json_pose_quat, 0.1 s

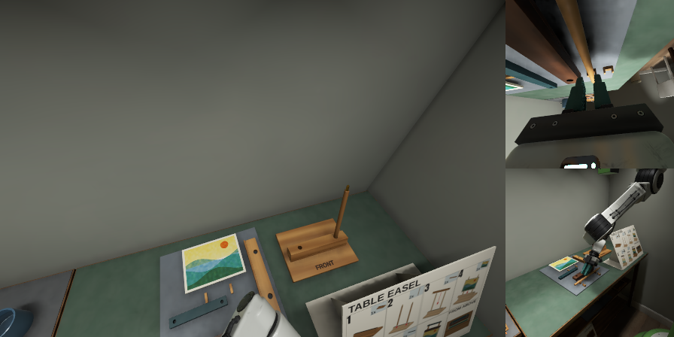R 476 289 61, -21 65 -73, -95 -32 0, 19. Base. Camera 522 196 721, 68 0 -73, 1 -100 0
{"arm": {"position": [0.476, 0.289, 0.061], "rotation": [0.215, -0.755, 0.544, 0.295], "gripper": 0.019}, "base": [0.000, 0.000, 0.000]}

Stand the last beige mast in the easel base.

{"arm": {"position": [0.475, 0.290, 0.053]}}
